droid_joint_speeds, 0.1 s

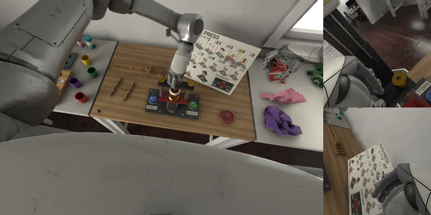R joints 22 93 -33 130 75 -41 16, 527 -370 1153, 1 1 -100, 82 57 1, 37, tips 14 24 134, 25 77 135, 7 78 135, -11 43 71. L joints 89 23 -109 71 -48 83 40, 499 11 1047, 0 0 -100, 98 -18 0, 12, tips 17 -42 131, 25 -66 134, 7 -72 136, -11 -46 61. Torso joints 907. Base. Head 9 66. Camera 116 12 1582, 40 6 -91, 15 -99 0

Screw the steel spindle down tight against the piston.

[0.00, 0.00, 0.01, 0.04, -0.04, -0.02, 0.06, 0.64, 0.000, 0.000, 0.000, 0.000, 0.000, 0.000, 0.000, 0.000, 0.000, 0.000, 0.000, 0.000, -0.21, 0.38, 0.13, 0.19, 0.37, -0.47, 0.92, 0.87, 0.000, 0.000, 0.000, 0.000, 0.000, 0.000, 0.001, -0.018, 0.010, 0.000, 0.000, 0.000, 0.000, 0.004, -0.001, 0.00, 0.00, 0.00]
